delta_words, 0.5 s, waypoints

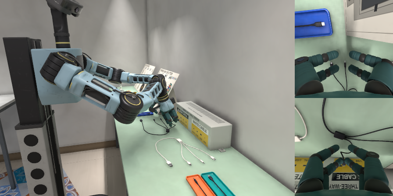R 120 380 968, 33 94 11, -29 -1 96, 19, tips 19 -18 131, 19 17 131, -19 8 129, -19 -8 129. L 62 405 1171, 0 100 0, 99 0 13, 20, tips 19 18 109, 19 -18 109, -19 -18 109, -19 18 109. Base. Camera 430, -1 25 97, 100 3 0

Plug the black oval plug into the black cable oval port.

R right 19 down 12 near 5 cw 3 close 1t500500500i500500500m500486493r500514493 L right 0 open 1t500500500i500500500m500500501r500500500 B500500500
